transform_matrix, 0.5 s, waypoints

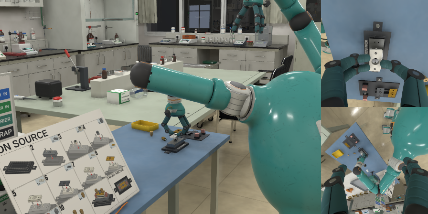R 283 64 507, -3 26 -97, -99 -14 -1, 126, tips 0 -75 146, 12 74 147, -12 74 147. L 394 321 56, -3 -3 -100, 77 63 -4, 20, tips 0 20 130, 12 -16 131, -12 -16 130. Base. Camera -1019 911 567, 91 -33 -24, -35 -94 -1
right matrix: 0.142 -0.989 -0.028 0.283 -0.955 -0.145 0.257 0.064 -0.259 -0.010 -0.966 0.507; gripper: 0.126; thumb: 0.000 -0.075 0.146; index: 0.012 0.074 0.147; middle: -0.012 0.074 0.147
left matrix: -0.634 0.773 -0.027 0.394 0.773 0.633 -0.033 0.321 -0.009 -0.042 -0.999 0.056; gripper: 0.020; thumb: 0.000 0.020 0.130; index: 0.012 -0.016 0.131; middle: -0.012 -0.016 0.130
base: 0.000 0.000 0.000

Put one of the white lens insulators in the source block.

right matrix: 0.143 -0.989 -0.028 0.283 -0.955 -0.145 0.257 0.064 -0.259 -0.010 -0.966 0.507
left matrix: -0.635 0.773 0.017 0.395 0.773 0.635 -0.008 0.320 -0.017 0.008 -1.000 0.057; gripper: 0.005; thumb: 0.000 0.015 0.128; index: 0.012 -0.012 0.129; middle: -0.012 -0.012 0.128
